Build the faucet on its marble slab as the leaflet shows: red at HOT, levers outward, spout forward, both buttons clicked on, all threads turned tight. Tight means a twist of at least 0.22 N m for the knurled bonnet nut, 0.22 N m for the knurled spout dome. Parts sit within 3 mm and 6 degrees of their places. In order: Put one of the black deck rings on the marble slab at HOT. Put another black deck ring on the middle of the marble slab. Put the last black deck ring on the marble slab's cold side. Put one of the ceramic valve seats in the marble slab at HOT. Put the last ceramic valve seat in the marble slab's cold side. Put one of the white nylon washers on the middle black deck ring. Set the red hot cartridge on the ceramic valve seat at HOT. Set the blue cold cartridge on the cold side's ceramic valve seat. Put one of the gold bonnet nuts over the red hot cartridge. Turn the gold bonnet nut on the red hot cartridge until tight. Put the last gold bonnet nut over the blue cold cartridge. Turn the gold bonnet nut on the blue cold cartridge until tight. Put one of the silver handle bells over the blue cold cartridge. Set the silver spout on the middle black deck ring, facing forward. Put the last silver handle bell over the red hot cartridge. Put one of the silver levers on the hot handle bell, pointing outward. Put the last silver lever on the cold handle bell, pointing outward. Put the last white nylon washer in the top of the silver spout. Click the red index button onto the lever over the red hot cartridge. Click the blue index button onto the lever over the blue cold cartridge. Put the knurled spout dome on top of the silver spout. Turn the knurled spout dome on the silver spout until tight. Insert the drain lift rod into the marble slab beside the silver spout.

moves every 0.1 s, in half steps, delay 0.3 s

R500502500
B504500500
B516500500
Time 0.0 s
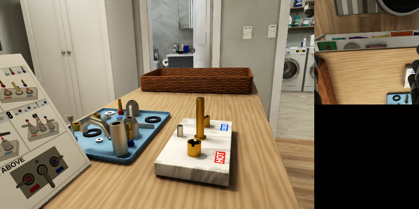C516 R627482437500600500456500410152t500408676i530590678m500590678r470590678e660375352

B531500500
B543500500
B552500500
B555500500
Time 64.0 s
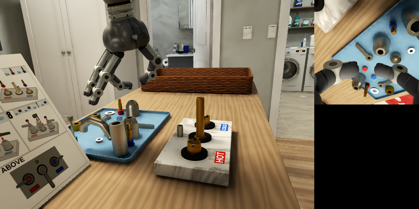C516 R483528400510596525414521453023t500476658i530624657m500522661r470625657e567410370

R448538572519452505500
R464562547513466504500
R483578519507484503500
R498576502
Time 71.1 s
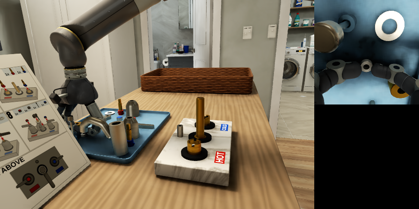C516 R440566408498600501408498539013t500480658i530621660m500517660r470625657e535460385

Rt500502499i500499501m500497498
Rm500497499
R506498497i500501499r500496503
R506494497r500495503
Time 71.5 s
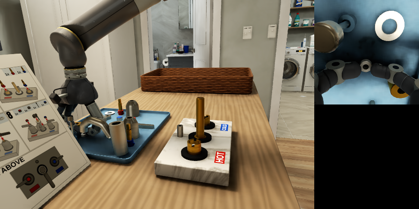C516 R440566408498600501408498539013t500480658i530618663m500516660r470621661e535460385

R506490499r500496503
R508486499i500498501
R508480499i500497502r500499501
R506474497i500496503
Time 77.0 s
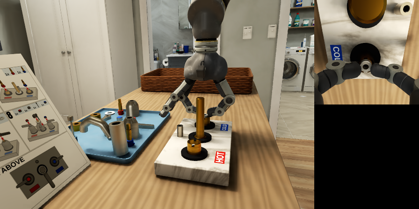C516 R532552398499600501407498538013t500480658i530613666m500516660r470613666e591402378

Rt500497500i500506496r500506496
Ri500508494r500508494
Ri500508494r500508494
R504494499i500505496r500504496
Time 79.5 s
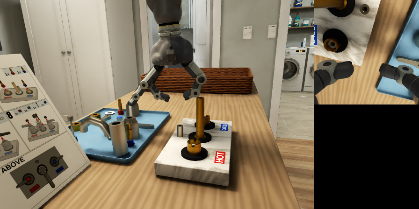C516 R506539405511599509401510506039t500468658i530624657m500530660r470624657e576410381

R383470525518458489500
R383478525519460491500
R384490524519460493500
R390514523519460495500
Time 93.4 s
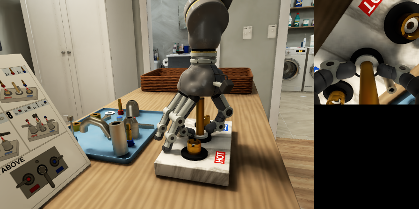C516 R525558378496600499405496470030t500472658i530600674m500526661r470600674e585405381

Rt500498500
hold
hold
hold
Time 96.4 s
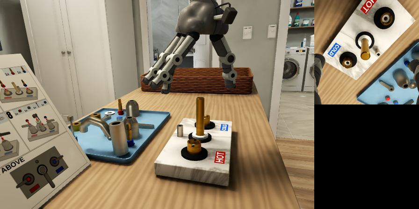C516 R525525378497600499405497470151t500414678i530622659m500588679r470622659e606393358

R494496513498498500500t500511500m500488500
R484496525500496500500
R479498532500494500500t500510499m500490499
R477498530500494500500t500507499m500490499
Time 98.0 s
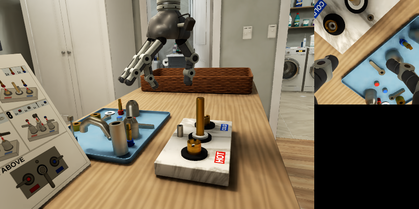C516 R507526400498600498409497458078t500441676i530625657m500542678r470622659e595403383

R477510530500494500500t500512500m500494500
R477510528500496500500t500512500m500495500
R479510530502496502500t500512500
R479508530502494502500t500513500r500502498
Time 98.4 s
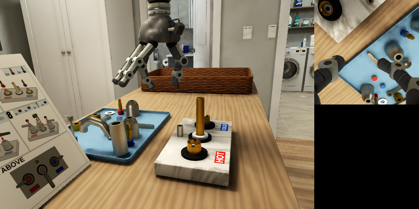C516 R501528407498600498411498454051t500452676i530625657m500527678r470622659e592408390

R479508528500494500500t500513500
R477510530500496500500t500505498i500498502m500492497r500501499
R477510530500496502500t500504500i500501500m500500499r500503497
R479510528502494502500t500503500m500502500r500504496
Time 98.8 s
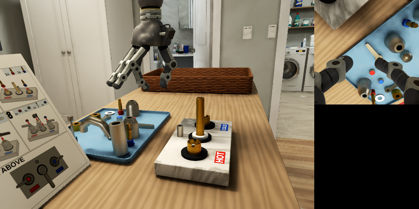C516 R495530415499600499413498451034t500467676i530625657m500524678r470622659e587413395

R479510530502494502500
R477510530500496500500r500505496
R477510530500496500500r500503497
R477510528502494502500r500503497
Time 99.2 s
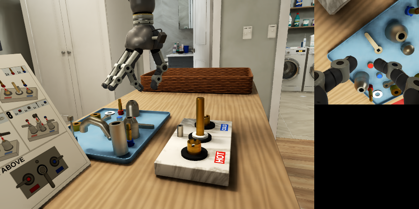C516 R490532422499600499415498447027t500473676i530625657m500523677r470621660e582418399

R479508528502494502500r500501499
R479510530500494500500
R477510530500496500500
R477510528502496502500
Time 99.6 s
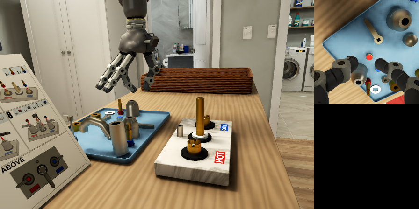C516 R483535429499600499417499444027t500474676i530624658m500524678r470625657e576426403

R479510528502494502500
R479510530500494500500
R479510530500496500500
R479510530502496502500
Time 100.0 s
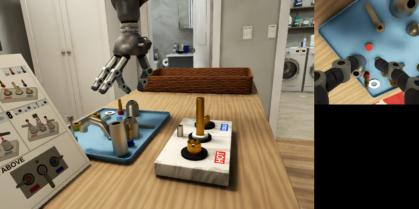C516 R477537437499600499420499440027t500474676i530624658m500524678r470625657e570432406

R479510528502494502500
R479510528500494500500
R479512528500496500500
R481512528502496500500
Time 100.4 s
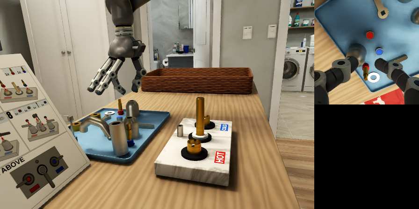C516 R473539443499600499422499438027t500474676i530624658m500524678r470625657e566438407

R481512528502494502500
R483512527500494502500
R484516525500496500500
R487516521502496500500
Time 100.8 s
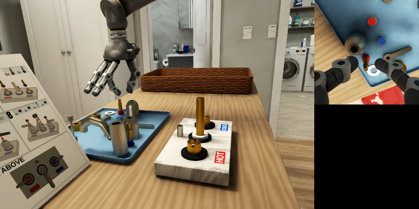C516 R466541451500600499425499434027t500474676i530624658m500524678r470625657e557450407

R497512507
R508504499
hold
hold
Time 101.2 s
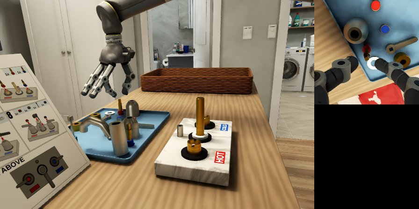C516 R462544456500600499427500432027t500474676i530624658m500524678r470625657e552459406

R509502494
hold
R511508494
R509520492
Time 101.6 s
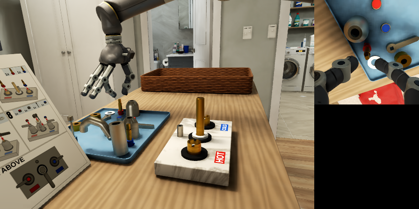C516 R462544456500600500427500432027t500474676i530624658m500524678r470625657e551460406

R509530492
R509534494
R510536496
R509532494
R509526494
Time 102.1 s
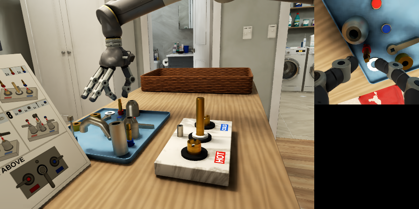C516 R462548456500600500427500432027t500474676i530624658m500524678r470625657e551461407

R511520494
R511512494
R509506494
hold
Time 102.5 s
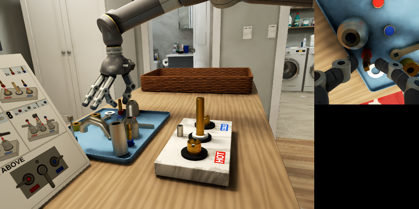C516 R462555456500600500427500432027t500474676i530624658m500524678r470625657e550465407

hold
hold
hold
Rt500505500i500501499m500497500
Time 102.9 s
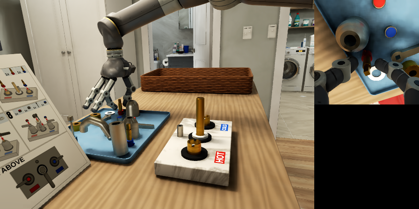C516 R462556456500600500427500432027t500474676i530624658m500524678r470625657e550465407

R509500494m500496500
Rt500505500m500496500
Rt500505500m500496500
Rt500505500m500496500
Rt500505500m500496500
Rt500505500m500496500
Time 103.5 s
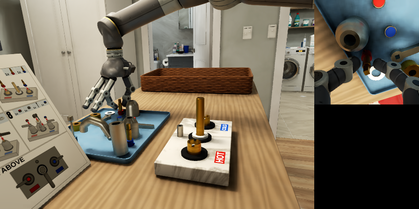C516 R462556456500600500427500432018t500479676i530623658m500520678r470625657e550465407

Rt500501500m500499500
Rt500504498i500500499m500493497r500497502
Rt500508496i500496503m500486494r500493506
Rt500511495i500493506m500483493r500493506
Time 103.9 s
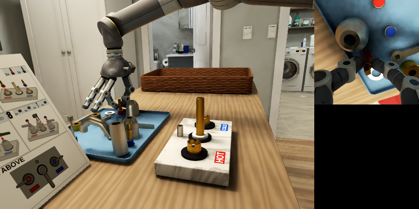C516 R462556456500600500427500432011t500483676i530623658m500517678r470625657e550465407

R509498494i500493505r500492506
R509496494i500494504r500492506
R511492494t500510496i500495503r500492506
R511488494i500492505m500483493r500492505
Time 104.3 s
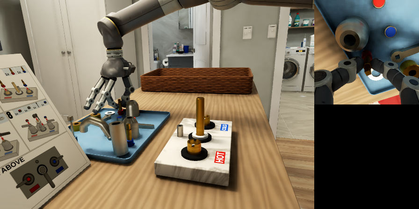C516 R462556456500600500427500432009t500484675i530616664m500516677r470619661e550465407

R509482494i500492505r500492505
R509478494i500492505r500492505
R511472494r500492505
R511468494
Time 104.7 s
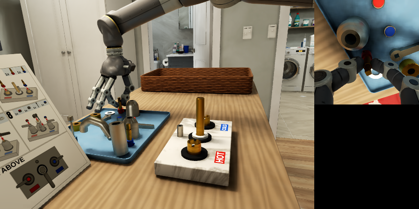C516 R462554456500600500427500432008t500484675i530607670m500516677r470608669e550464407

R509480494
R509496494
hold
hold
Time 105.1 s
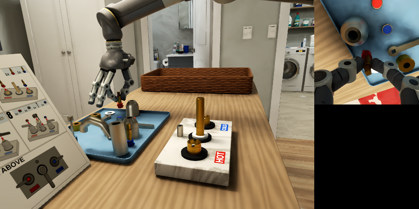C516 R462548456500600500427500432008t500484675i530601674m500516677r470600674e551461407

R513474492e478538492
R514450487500504500500
R522456476500512502500
R528478461500516502500
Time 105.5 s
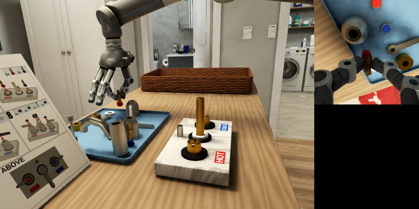C516 R461547456500600500427500432008t500484675i530601674m500516677r470599675e550461406

R531486456500518500500
R530486452498522500500
R536488441498528502500
R546492427498534502500
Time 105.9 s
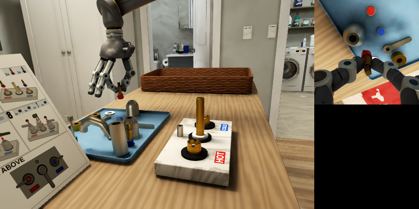C516 R464539451499600500422500438008t500484675i530601674m500516677r470599675e556451407

R552492416498538500500
R558492404498542500500
R562494394498548500500e525450469
R567494387498552500500e522452464
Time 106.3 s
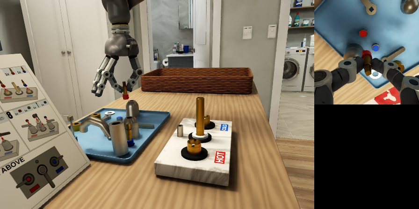C516 R473537436498600500409499459008t500484675i530601674m500516677r470599675e568432404

R571498384498554500500e518454454
R569498382498554500500e515456449
R569498382498552500500e511460445
R569498384498552502500e510464443
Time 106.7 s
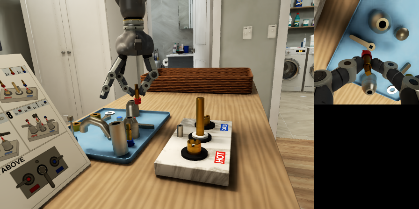C516 R485535415498600501400498491008t500484675i530601674m500516677r470599675e576419396

R569500382498554500500e510470441
R567500387498552500500e506476442
R562500394498548500500e505480448
R555504409498542500500e498488464
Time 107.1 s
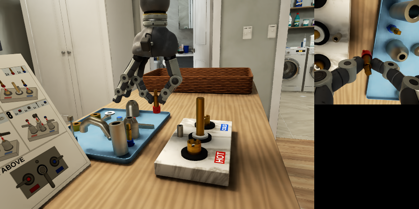C516 R500535390496600502405496532008t500484675i530601674m500516677r470599675e585405379

R546510425498534500500e490498479
R531516446498524500500
R520520466500514498500
R511514484500506498500
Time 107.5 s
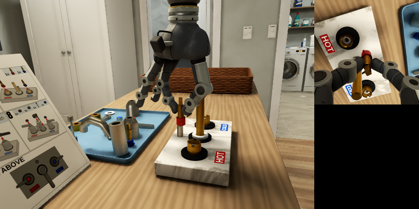C516 R513536366496600503424495565008t500484675i530601674m500516677r470599675e591397363

R505504495498502500500
hold
hold
hold
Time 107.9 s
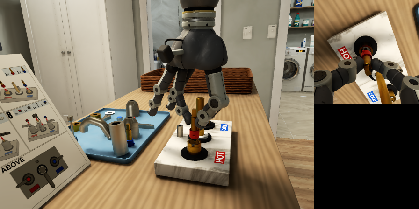C516 R518539358497600504433495574008t500484675i530601674m500516677r470599675e591397359

hold
hold
R502500498
hold
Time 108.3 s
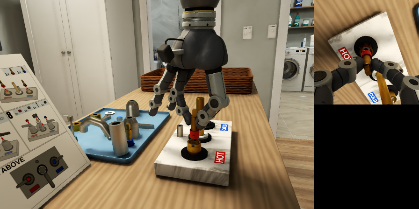C516 R518539358497600503433496574008t500484675i530601674m500516677r470599675e591396359

hold
R502500500
hold
R502504498
R502508498
R502510498
R504510499500502500500
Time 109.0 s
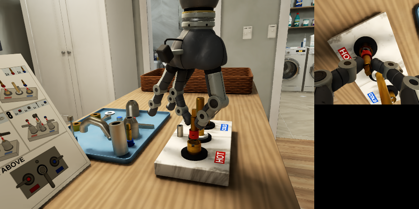C516 R518539358497600503433496574008t500484675i530601674m500516677r470599675e591397359

R504508499
hold
R502502498
hold
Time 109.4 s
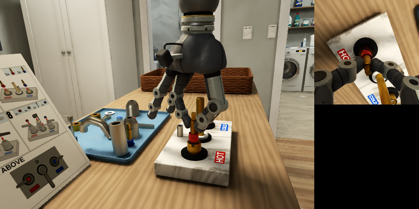C516 R518541358497600503434496575008t500484675i530601674m500516677r470599675e589397360

R502502500
R504504499
hold
R502502498
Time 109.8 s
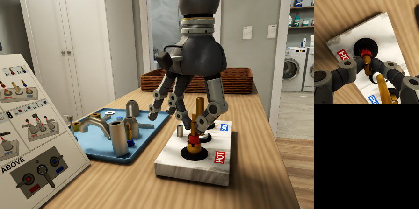C516 R518542358497600503434496575008t500484675i530601674m500516677r470599675e588398360

R502504498
hold
R504506499
R504508499
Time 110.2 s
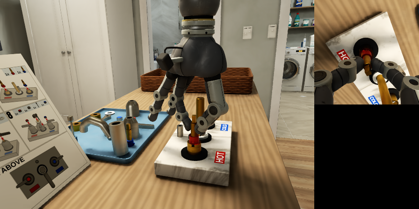C516 R518542358497600503434496575008t500484675i530601674m500516677r470599675e588398361

R502508498
hold
hold
Rt500508497m500487495
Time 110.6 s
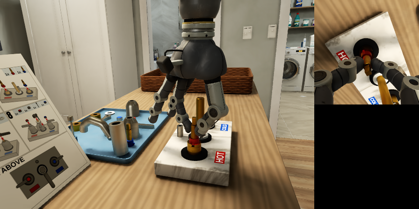C516 R518544358497600503434496575008t500484675i530601674m500516677r470599675e587398361

Rt500503499m500496499
Rt500499500m500501500
Rt500498500m500502500
Rt500497500m500503500
Rt500496500m500503500
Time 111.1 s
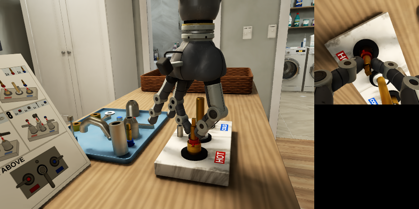C516 R518544358497600503434496575011t500483676i530601674m500518678r470599675e587398361

hold
Rt500496500i500509495m500501500r500510494
R502498500i500514491r500515491
R502490500i500516489r500519487
R504482499i500510492
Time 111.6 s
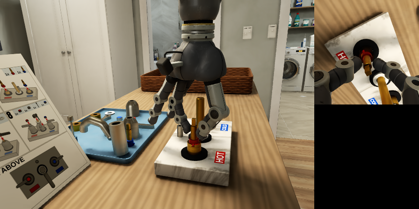C516 R518544358497600503434496575018t500479676i530601674m500520678r470599675e586398361

R504472497r500510492
R502464498i500505496m500501500r500507494
R502458498i500506495
R504458499i500505496
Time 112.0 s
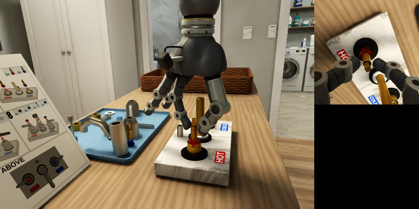C516 R518541358497600503434496575020t500477676i530616664m500521678r470619662e588398360

R504474499i500505496
Ri500505496
hold
R502500498
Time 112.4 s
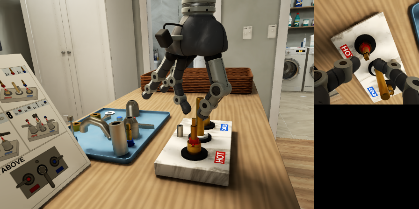C516 R518532358497600504434495575021t500477676i530620661m500521678r470624657e595395355

R500498500t500497500m500503500
R484490513500498500500
R464482529t500497500
R445486542498496498500
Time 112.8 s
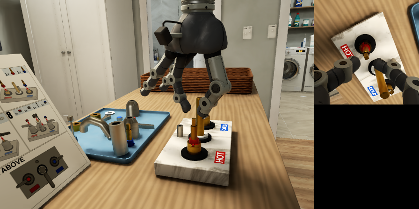C516 R518532358497600503434496575021t500477676i530624657m500521678r470624657e596395355

R428494553
R414500564500496498500e413552584
R408502567500494498500
R411510569498494498500
